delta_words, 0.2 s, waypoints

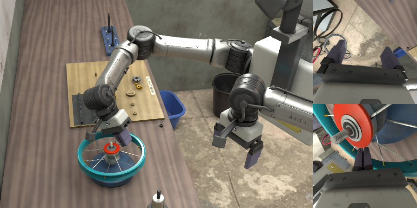R -61 894 998, 51 83 -22, -73 55 39, 2. L 230 690 748, 0 100 0, -64 0 77, 94. Base. Camera 1830, 3 60 80, 100 -5 0

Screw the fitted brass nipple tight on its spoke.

R right 1 down 1 tipaway 1 tipleft 1 open 7 L right 0 B500500500
